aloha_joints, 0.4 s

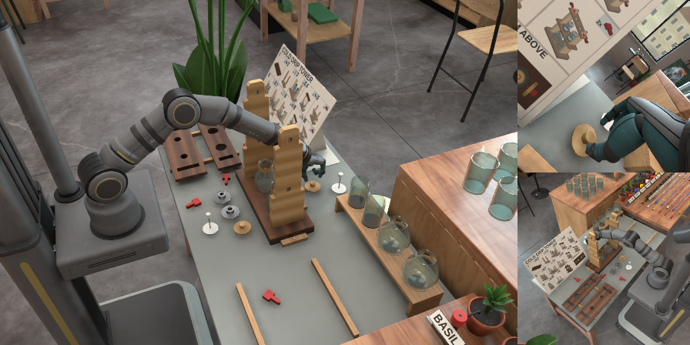R joints -11 54 -17 74 35 18 -25, 664 12 54, 0 0 -100, 100 0 0, 22, tips 13 15 104, 13 63 105, 5 36 62. Torso joints 468. Base. Camera 169 -904 1011, 24 70 -67, 94 -34 -3
[-0.190, 0.945, -0.297, 1.292, 0.618, 0.320, -0.443, 0.28, 0.013, 0.015, 0.104, 0.013, 0.063, 0.105, 0.005, 0.036, 0.062, 0.468, 0.000, 0.000, 0.000]

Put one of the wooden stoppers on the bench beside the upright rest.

[-0.164, 1.000, -0.262, 1.272, 0.628, 0.283, -0.457, 0.28, 0.013, 0.015, 0.104, 0.013, 0.063, 0.105, 0.005, 0.036, 0.062, 0.469, 0.000, 0.000, 0.000]
